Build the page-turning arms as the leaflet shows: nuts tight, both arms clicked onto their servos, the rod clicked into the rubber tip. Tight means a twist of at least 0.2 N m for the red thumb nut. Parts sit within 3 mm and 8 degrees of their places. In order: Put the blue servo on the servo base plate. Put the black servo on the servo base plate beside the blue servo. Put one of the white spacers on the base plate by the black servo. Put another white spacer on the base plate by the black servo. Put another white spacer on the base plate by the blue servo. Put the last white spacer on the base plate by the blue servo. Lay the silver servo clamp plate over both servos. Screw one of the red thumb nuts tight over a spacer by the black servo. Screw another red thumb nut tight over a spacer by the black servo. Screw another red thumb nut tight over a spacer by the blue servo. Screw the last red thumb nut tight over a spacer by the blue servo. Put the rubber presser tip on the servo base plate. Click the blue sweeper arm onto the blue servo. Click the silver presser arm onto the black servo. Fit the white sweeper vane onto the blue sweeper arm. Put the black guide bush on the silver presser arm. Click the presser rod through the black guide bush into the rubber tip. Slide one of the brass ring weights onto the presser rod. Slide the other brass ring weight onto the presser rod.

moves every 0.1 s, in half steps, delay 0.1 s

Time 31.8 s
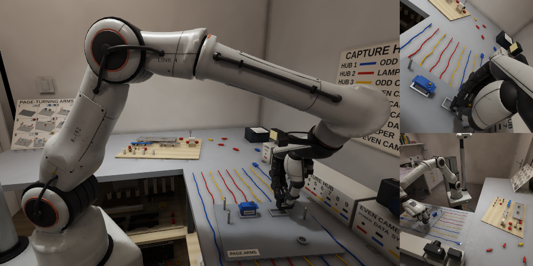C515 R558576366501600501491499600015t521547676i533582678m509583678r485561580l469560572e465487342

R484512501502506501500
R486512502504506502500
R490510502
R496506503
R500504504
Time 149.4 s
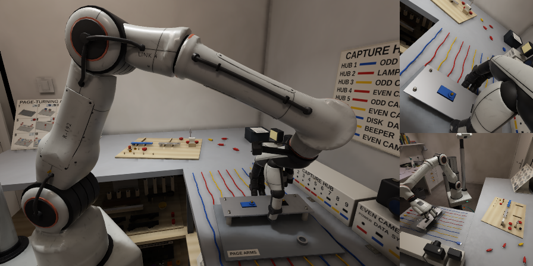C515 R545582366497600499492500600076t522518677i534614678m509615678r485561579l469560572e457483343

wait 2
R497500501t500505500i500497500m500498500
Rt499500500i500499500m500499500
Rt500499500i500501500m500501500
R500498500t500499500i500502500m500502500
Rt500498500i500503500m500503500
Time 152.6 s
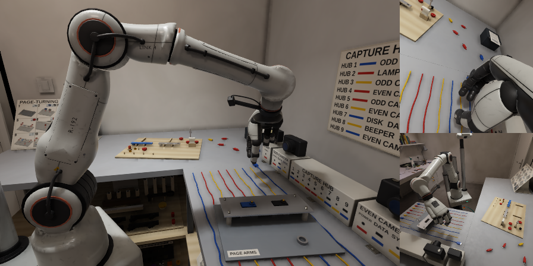C515 R548566416497600499520502598028t522542676i534591677m509591677r486557593l470555584e450481355

R490500607502518496500i500503501m500503501
R483500608502520496500
R477500607503520495500
R468498603503520495500
R462498600502518496500
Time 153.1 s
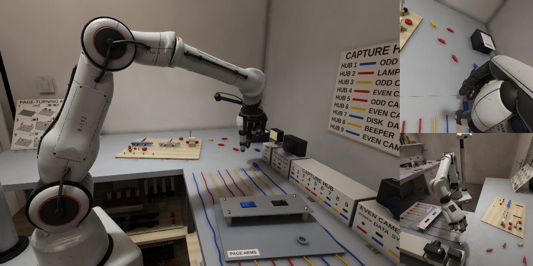C515 R545566446498600499538502593033t521540676i533594678m509594678r486557594l470556585e449482363

R456498599502518496500
R450498598502520496500
R444498595502520496500
R440498591501518498500
R436500586501518498500
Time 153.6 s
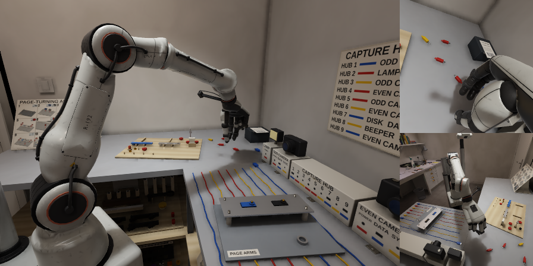C515 R531565475499600499555501583033t521540676i533594678m509594678r486557594l470556585e445483373

R432498584501518498500
R427498582501516498500
R429500578501516498500
R432502575501516498500
R435506570502516501500
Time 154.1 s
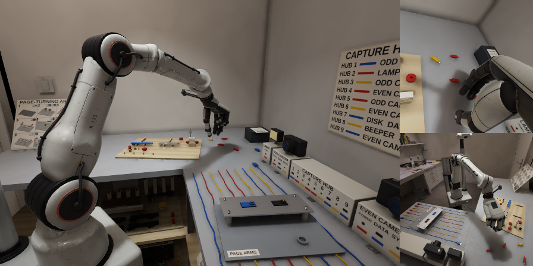C515 R513566496500600499567501574033t521540676i533594678m509594678r486557594l470556585e441484381

R439510566502514501500
R444512561501512498500
R450520553501512498500
R456528547500510500500
R467536535500508500500
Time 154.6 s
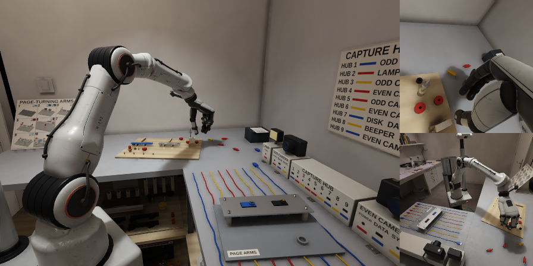C515 R496570516500600499578500563033t521540676i533594678m509594678r486557594l470556585e437491396

R477542522
R488534510502502501500
R496514503
R499500497
hold
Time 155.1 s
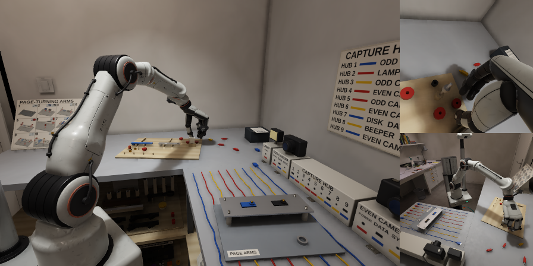C515 R491578520500600499580501560033t521540676i533594678m509594678r486557594l470556585e437494399

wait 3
R502496496
hold
R502498496
hold
hold
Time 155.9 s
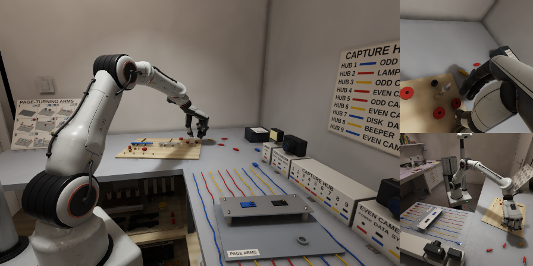C515 R492578520500600500580500560033t521540676i533594678m509594678r486557594l470556585e437494399

R500512504
R501528512
R500534509
R502528501
R500516496
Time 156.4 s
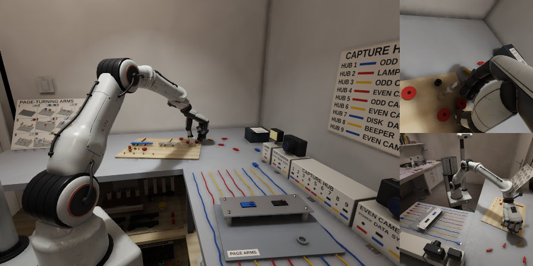C515 R492584522500600499580501561033t521540676i533594678m509594678r486557594l470556585e438496402

hold
R499498497
hold
Rt500503500i500497500m500497500
Rt500505500i500495500m500495500
Rt500505500i500495500m500495500
Rt500504500i500494500m500495500
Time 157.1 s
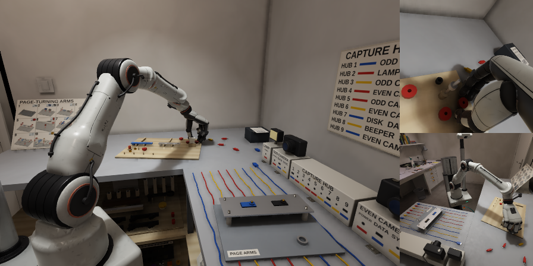C515 R492586522500600500580500560028t521542676i533591678m509591678r486557594l470556585e438496402

Rt500503500i500494500m500495500
Rt500503500i500494500m500495500
Rt500499500i500498500m500495500
Rt500503499i500498499m500499499
Rt501508498i499496498m500498498r500500497l501500497
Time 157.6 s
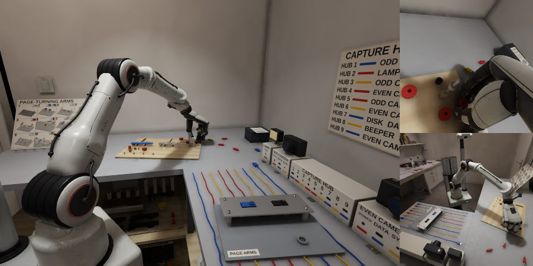C515 R492585522500600500580500560018t521545677i534584679m509584679r486557594l470556585e438496402

Rt501510497m500498498r500500496l501501496
Rr500500496
Rt500508498i499496499m500496499r500500496l501501496
Ri499495499r500500496
Rr500501496l500501497
